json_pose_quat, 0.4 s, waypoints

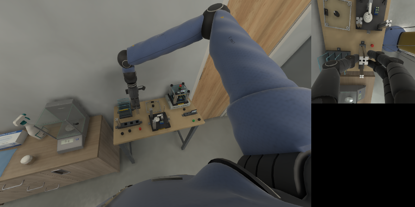R 688 -9 247, -5 0 -100, -100 0 5, 18, tips 0 -20 176, 15 21 178, -15 20 178. Base. Head -14 48. Camera 135 -24 858, 64 -16 -75, -25 -97 0
{"arm": {"position": [0.688, -0.009, 0.247], "rotation": [0.019, 0.706, -0.707, -0.020], "gripper": 0.018, "thumb": [0.000, -0.020, 0.176], "index": [0.015, 0.021, 0.178], "middle": [-0.015, 0.020, 0.178]}, "base": [0.000, 0.000, 0.000], "head": [-0.250, 0.838]}

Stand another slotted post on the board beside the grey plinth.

{"arm": {"position": [0.698, -0.155, 0.296], "rotation": [0.025, 0.703, -0.710, -0.021], "gripper": 0.004, "thumb": [0.000, -0.009, 0.172], "index": [0.015, 0.013, 0.176], "middle": [-0.015, 0.010, 0.175]}, "head": [-0.249, 0.838]}
